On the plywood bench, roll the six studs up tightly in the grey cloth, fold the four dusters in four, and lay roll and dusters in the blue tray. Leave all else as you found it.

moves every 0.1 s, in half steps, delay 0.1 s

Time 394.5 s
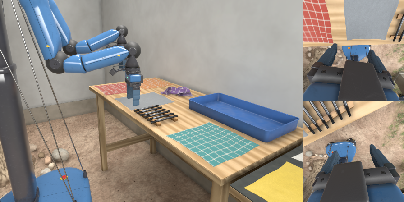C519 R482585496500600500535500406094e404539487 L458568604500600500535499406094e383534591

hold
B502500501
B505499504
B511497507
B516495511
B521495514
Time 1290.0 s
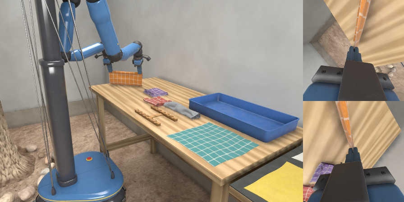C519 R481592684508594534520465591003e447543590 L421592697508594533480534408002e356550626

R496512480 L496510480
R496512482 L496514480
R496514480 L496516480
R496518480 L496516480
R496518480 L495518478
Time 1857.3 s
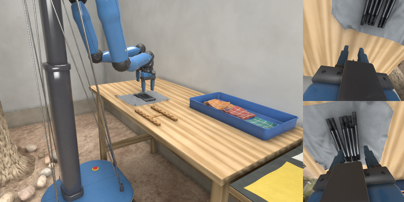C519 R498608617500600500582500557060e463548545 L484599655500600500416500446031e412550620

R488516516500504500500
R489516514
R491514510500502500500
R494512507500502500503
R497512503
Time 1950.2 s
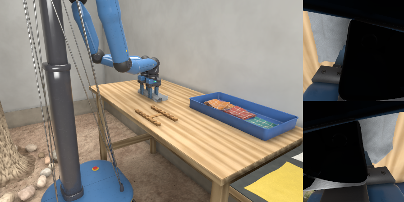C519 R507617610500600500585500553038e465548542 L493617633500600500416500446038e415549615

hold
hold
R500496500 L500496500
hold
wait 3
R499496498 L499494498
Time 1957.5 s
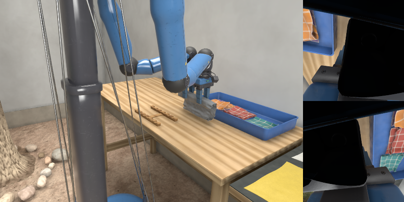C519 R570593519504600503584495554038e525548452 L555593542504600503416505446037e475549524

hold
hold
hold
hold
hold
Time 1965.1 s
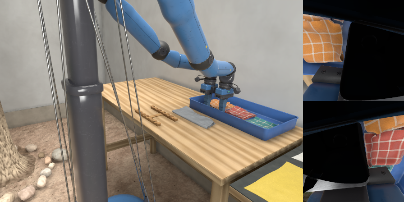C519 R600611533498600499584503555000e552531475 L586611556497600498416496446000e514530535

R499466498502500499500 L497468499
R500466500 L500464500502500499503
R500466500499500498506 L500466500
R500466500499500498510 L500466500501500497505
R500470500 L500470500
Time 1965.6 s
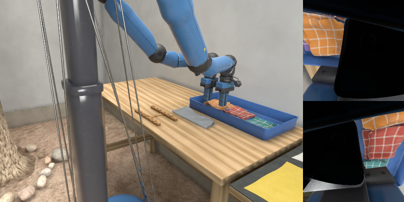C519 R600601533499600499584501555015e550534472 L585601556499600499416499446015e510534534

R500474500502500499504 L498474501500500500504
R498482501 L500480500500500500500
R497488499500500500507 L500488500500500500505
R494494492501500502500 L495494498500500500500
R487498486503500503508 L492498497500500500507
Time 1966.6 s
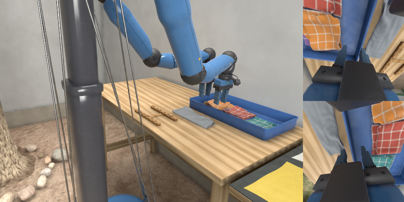C519 R592596523495600508584500555052e543543461 L579596554500600500416500446046e504539532

R456500445513500510509 L458502488500500500508
R461500447515500509500 L454502490
R467500454516500511506 L453500488500500500508
R474500461514500511500 L452500486
R483500466513500510505 L453500488500500500507
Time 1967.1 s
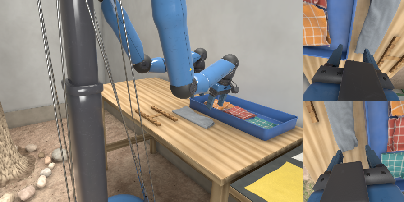C519 R582595509486597522584500554070e532552445 L567596551501600500416500446064e492546529

R492504473513500510500 L454500490
R498506481513500510505 L456500489501500502505
R502508484513500510500 L460500489
R503512481515500509505 L465500489500500500504
R503516481516502511500 L470500491
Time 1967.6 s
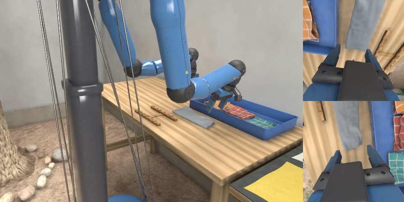C519 R580597503478592533584501555080e529554438 L556596548500600500416500446076e481551525

R501518482516502511503 L475500493
R502520484515500509500 L486500497
R503522486515500509503 L496500500
R503522486515500509500
R504522485515500509500
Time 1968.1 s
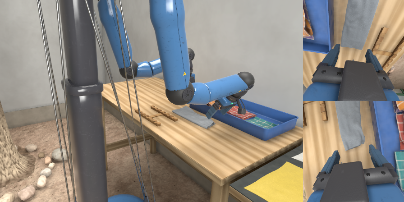C519 R581603498469583547584500554091e528554435 L551596547501600500416500446080e476553524

R503520488512500508500
R502516490510500507503
R501514493509500505500
R502512495506500504500
R501506497503500503500
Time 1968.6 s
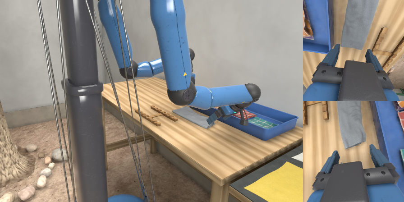C519 R582608496464575556584500554094e529554434 L551596547500600500416500446080e476553524

hold
hold
R499498503497500497500 L499502498
R496496506494500496500 L500504496500500500503
R491492510491500495500 L499506494
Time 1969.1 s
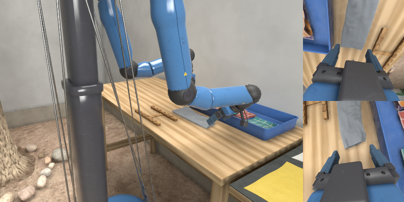C519 R582608496464575555584500554094e530554434 L551596546500600500416500446080e476553524

R490492513488500492500 L499508494500500500505
R489492516488500492500 L499508494
R488494518488500492500 L499508494
R488496518485500491500 L501510493
R488496516485500491500 L501510493500500500504
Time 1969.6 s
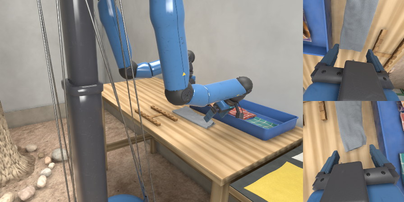C519 R579606500470584546584500554094e527554435 L551599545500600500416500446085e475553523

R488496516487500490500 L500510491
R488498518487500490500 L500512491
R487500521484500489500 L499512494
R485500522483500490500 L499510494500500500503
R484500522482500488500 L501510493
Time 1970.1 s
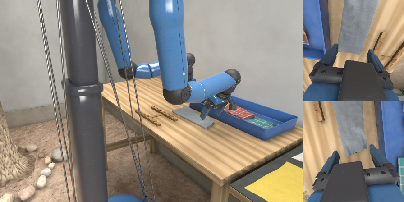C519 R576606505478592533584500554094e525554436 L551602543500600500416500446092e474553522

R482502523482500488500 L501512493
R483502525482498488500 L500510496
R482502523482498488500 L498510496
R484502522482500488500 L499510498
R484502522484500489500 L499508498
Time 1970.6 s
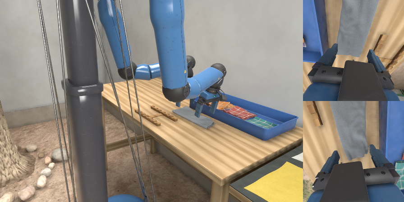C519 R571606512489598516584501554094e525554441 L551605541500600500416500446092e474553522

R485502520484500489500 L501508497
R486502519485500491500 L499508498
R488504516488500492500 L500506500
R490504511490500493500 L500506500
R492504508494500496500 L500506500
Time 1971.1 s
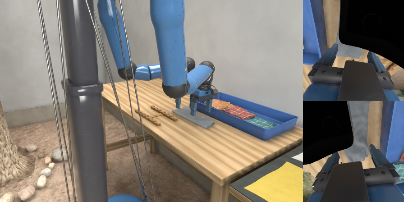C519 R567607517498600503584500554094e526552448 L551607541500600500416500446092e474553522

R496504506497500497500 L500508500
R499506503497500499500 L500510500
R500508500 L500510500
R499510498 L500512500
R499514498 L500516500
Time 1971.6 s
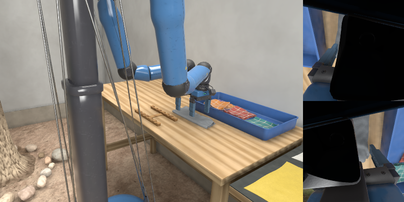C519 R566609518499600500584501554094e526552450 L551610541500600500416500446092e474553522

R500516500 L499516498
R500516500 L500516500
R500516500 L500518500
R500518500 L500516500
R500516500 L500514500
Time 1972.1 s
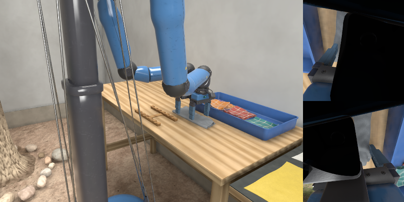C519 R566614518499600500584501554094e526552450 L551615541500600500416500446092e474553522

R500514500 L500514500
R500512500 L500512500
R500510500 L500508500
hold
L497502499
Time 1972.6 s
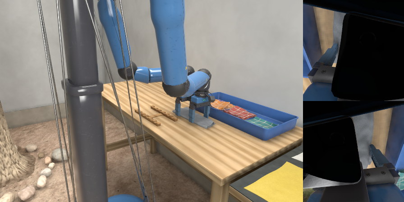C519 R566618518499600500584501554094e526552450 L551618541500600500416500446092e474553522

hold
L500500500
hold
R498500501500500500497 L500500500500500500497
L500500500500500500496
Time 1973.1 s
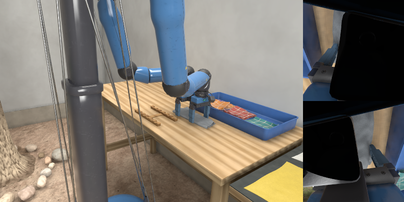C519 R566617518499600500584501554094e526552450 L551618541500600500416500446092e474553522

hold
hold
R499500498500500500497 L499500498500500500497
hold
R500500500500500500497
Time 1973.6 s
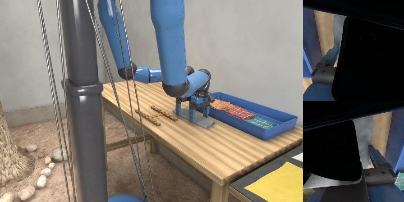C519 R566618518500600500584500554088e526552450 L551618541500600500416500446085e474553522

L498498501500500500497
R500498500500500500497
L500500500500500500497
R499500498500500500497
hold
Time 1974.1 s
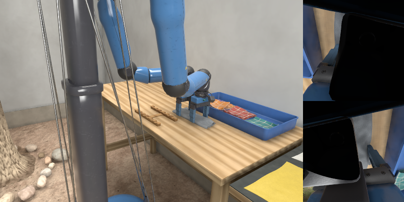C519 R566617518500600500584500554079e526552450 L551618541500600500416500446079e474553522

hold
R500500500500500500497 L500500500500500500497
L500500500500500500496
hold
hold
R500500500500500500497 L500500500498500501497
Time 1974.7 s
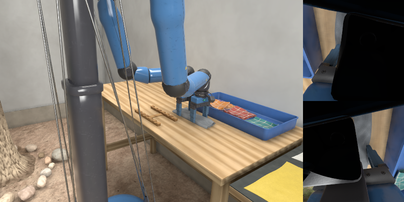C519 R566617518500600500584500554076e526552450 L551618541500600500416500446075e474553522

R500500500500500500509 L499500498498500501496
R500500500500500500497
hold
hold
R500500500500500500496 L500500500500500500496
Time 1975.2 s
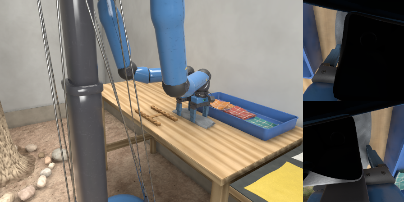C519 R566617518500600500584500554074e526552450 L551618541500600500416500445074e474553522

R500500500500500500509 L500500500500500500509
hold
hold
L500500500500502500497
L500500500500502500509
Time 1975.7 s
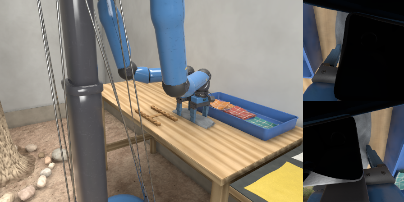C519 R566617518500600500584500554074e526552450 L551618541500600500416500445074e474553522

hold
L500500500500500500497
L500500500500500500496
L500500500500500500509
hold
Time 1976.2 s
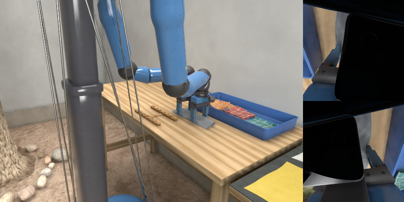C519 R566617518500600500584500554074e526552450 L551618541500600500416500446073e474553522

hold
hold
hold
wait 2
B500502500
B500506500
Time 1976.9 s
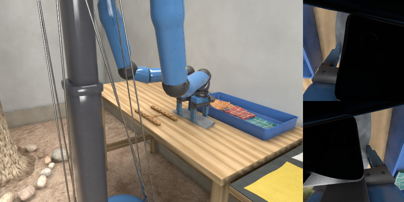C519 R566617518500600500584500554074e526552450 L551618541500600500416500445073e474553522

L498500501 B500513500
B500521500
B500529500
B500535500
B500540501
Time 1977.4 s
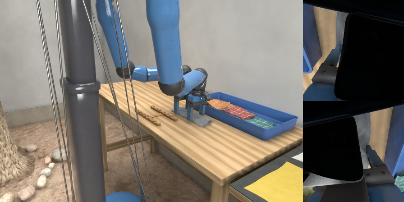C519 R562617525499600500584500554074e521552457 L547618548500600500416500446073e469553529

B500545500
B500550500
B500554500
B500556500
B500559500
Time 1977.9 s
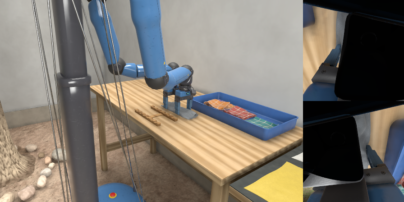C519 R548617547499600500584500554074e507552479 L533618570500600500416500445073e455553551

B500560500
B500561500
B501560500
B501559500
B500556500
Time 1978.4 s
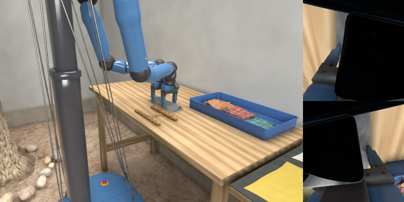C519 R529617575500600500584500554074e489552507 L514618598500600500416500445073e437553579

B500554500
B500550500
B500545500
B500540500
B500535500
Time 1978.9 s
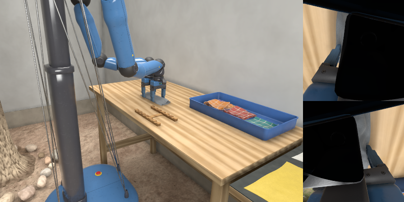C519 R513617599500600500584500554074e473552531 L498618622500600499416500445073e421553603

B500528500
B500521500
B500514500
B500507500
hold
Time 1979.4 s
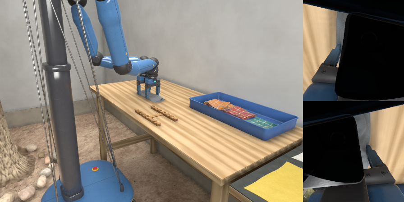C519 R506617611500600500584500554074e465552543 L490618634500600499416500445073e413553615

hold
hold
hold
R500500500 L500500500
hold
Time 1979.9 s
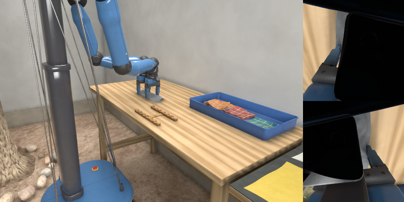C519 R505617611499600500584500554074e465552543 L490618634500600500416500445073e413553615

R500500500500500500510 L500500500500500500510
R500500500500500500508 L500500500500500500508
hold
hold
hold
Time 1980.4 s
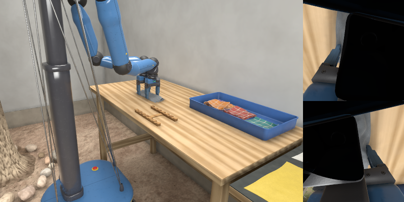C519 R505617611500600500584500554080e465552543 L490618634500600500416499445073e413553615

hold
hold
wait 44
L500498500
R500498500
L500498500
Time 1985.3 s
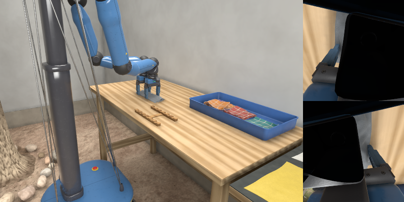C519 R505617611500600500584500554082e465552543 L490618634500600500416500445081e413553615

R500496500 L500496500
R500488500 L499488498
R499482498 L499482498
R499476498 L500476500
R500472500 L500472500
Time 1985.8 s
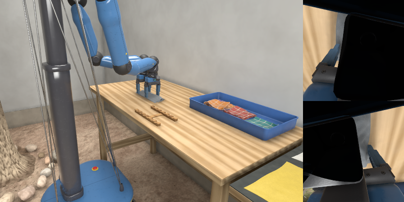C519 R505614611500600500584500554082e465552543 L490615634500600500416500445081e413553615

R500476500 L500474500
R500482500500500500497 L500482500
R502490499500500500497 L501490502
R505498498 L502496505500500500493
R510500498500500500493 L504500509
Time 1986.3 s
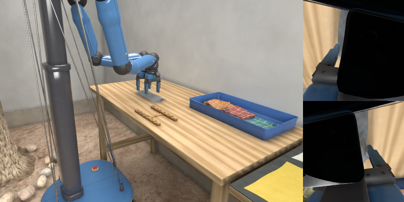C519 R506610611500600500584500554079e465552543 L491610635500600500416500445081e413553615

R514500498500500500488 L504500514500500500486
R520500496 L505500517
R522500495500500500491 L506500519500500500477
R524500494 L507500521
R525500493500500500491 L508500523500500500468
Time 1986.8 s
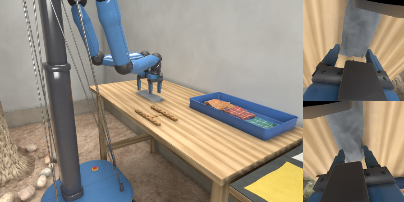C519 R511610610500600500584500554058e467551543 L492610639500600499416500445077e415553617

R527500492 L509500525
R527500492500500500491 L509500525500500500485
R527500492 L508500523
R527500492499500498493 L508500523500500500492
R524500494 L508500523
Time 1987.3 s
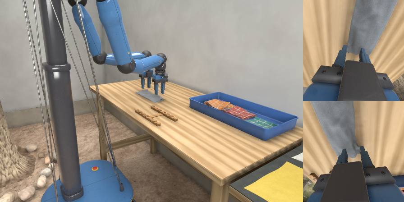C519 R518610608499600500584500554034e470551544 L494610646500600499416499446034e419551619

R522500495500500500495 L506500519500500500495
R520500496 L505500517
R514500496 L506500513
R507500497 L503500507
hold
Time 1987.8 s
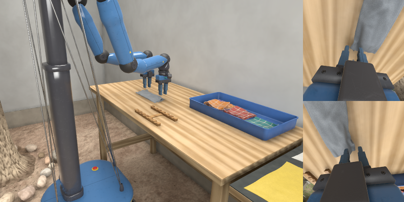C519 R523610607500600500584500554028e472550545 L496611650500600499416499445027e422550622

hold
hold
hold
R500504500499500503500 L500504500
R500508500497500503500 L501508502499500503500
R502512499495500504500 L502512504498500505500
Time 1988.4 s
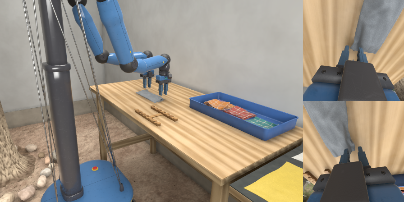C519 R524611607499600499584502554028e473549546 L496611651499600499416499445027e422550622

R502516499496500506500 L502514504496500506500
R502516499496500506500 L502516504496500506500
R502516499498500505500 L500516504498500505500
R500516500497500503500 L499514503498500505500
R500512500 L498512501
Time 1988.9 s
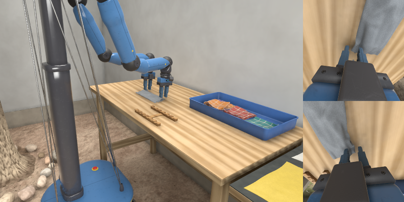C519 R524615606493600496584508554028e476548549 L496616652494600496416493446027e426548624

R500510500 L500512500
R500510500 L500510500
R500508500501500502500 L500506500
R499506498501500502495 L500504500500500500495
L499504498
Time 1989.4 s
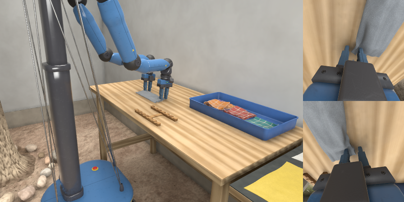C519 R524618607493600495584509554028e477547550 L496618652493600496416492446027e427548624

R495502498498500501491 L497502497498500501491
R495500498 L495500498
R495500498498500501494 L495500498499500503495
R497500497499500503496
R497500497501500502497 L497500497500500500497
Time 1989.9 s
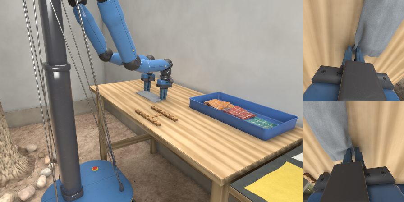C519 R523619606492599494584510554013e477547550 L496619651491599495417490446013e427548625

R497500497500500500500 L497500497500500500500
R495500498500500500493 L497500497500500500494
R495500498500500500493 L494500496500500500494
R494500496 L491504495
R497500497500500500495
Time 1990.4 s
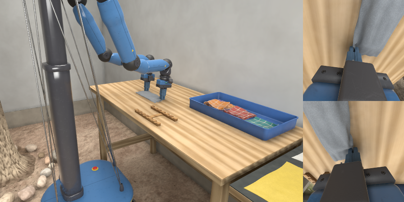C519 R522618605491599494584510554004e476547549 L495618651492600495417490446003e427548624

hold
R500502500
hold
hold
hold
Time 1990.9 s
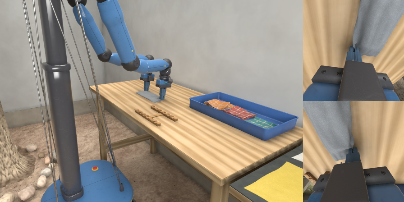C519 R522618605491599495584510554002e476548548 L494618650492600495417490446003e426548624

hold
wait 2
R503502501 L500504500
R505498502501500497500 L502500504502500499500
R507496506 L504498505501500497500
R510494507501500497500 L509494505501500497500
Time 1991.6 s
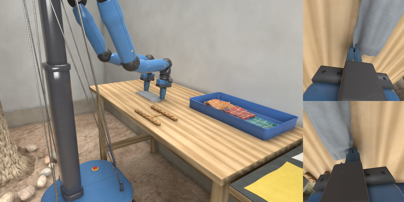C519 R522618605492600495584509554002e476548548 L495618651492600495417491446003e426548624

R512490508503500497500 L511492506503500497500
R511488506504500494500 L511490506504500494500
R509488505 L510490507
R507490506503500497500 L507490506503500497500
R507492506 L507490506
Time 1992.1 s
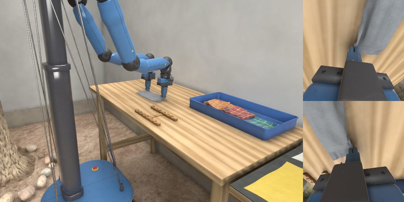C519 R525615607495600497584505554002e476548549 L497616652496600497416495445002e426548624

R506494504501500497500 L506494504501500497500
hold
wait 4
L498500501
hold
hold
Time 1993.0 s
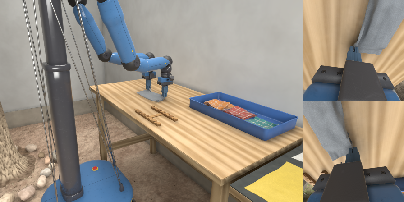C519 R526614608497600498584504554002e476548549 L498614653497600498416497445002e426548624

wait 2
R500494500 L500494500
R499488498 L497488499
R497484497501500497500 L495484498502500499500
R494482496 L495480498
R491478495501500497500 L494476496501500497500
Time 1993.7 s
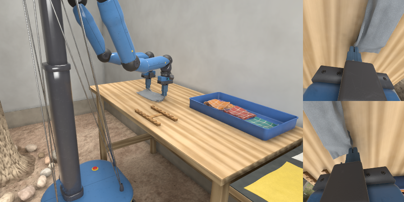C519 R526612608498600498584503554002e475548548 L498612653498600499416497445002e425549623

R493476494 L493474494501500497500
R494476496502500499500 L490476493501500497500
R491478495501500497500 L491478495503500497500
R490480493501500497500 L491480495
R490480493503500497500 L490480493501500497500
